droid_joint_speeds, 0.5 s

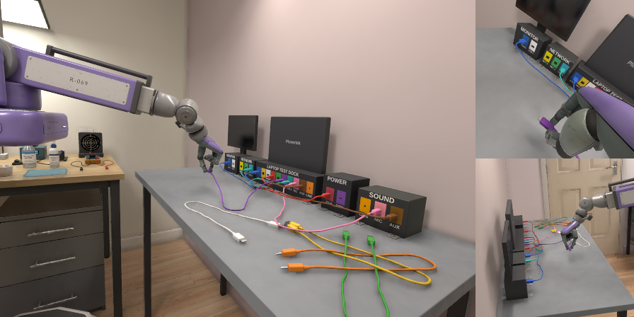R joints 9 77 20 26 -51 -34, 620 -5 73, -8 13 -99, 96 28 -4, 0, tips 15 41 121, 16 64 122, 7 32 70, -8 29 64, -17 31 57. Torso joints 682. Base. Camera 405 -894 248, 35 93 -14, 94 -34 5

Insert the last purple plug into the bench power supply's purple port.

[-0.02, 0.01, 0.003, -0.48, 0.22, 0.95, 1.00, 0.000, 0.000, 0.000, 0.000, 0.000, 0.000, 0.000, 0.000, 0.000, 0.000, 0.000, 0.000, 0.000, 0.000, 0.000, 0.000, 0.000, 0.000, 0.000]
